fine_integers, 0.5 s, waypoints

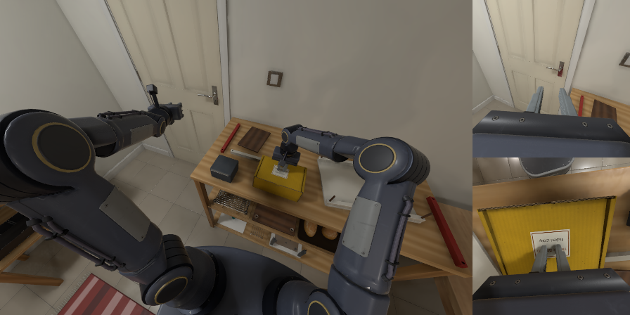R 564 -79 972, 4 -1 -100, 15 99 0, 16. L 576 420 1235, 94 23 -27, 23 -97 0, 30. Base. Head 14 48. Camera 50 20 1586, 64 16 -75, 25 -97 0
56439,-7884,97154,2304,30911,-113,1600,57581,42041,123477,-23821,-2856,-18015,3018,0,0,0,2487,8405

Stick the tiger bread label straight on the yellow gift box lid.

57605,-8072,96137,2310,30908,-131,1600,57476,42046,123526,-23821,-2862,-18020,3018,-3,0,5,2479,8405
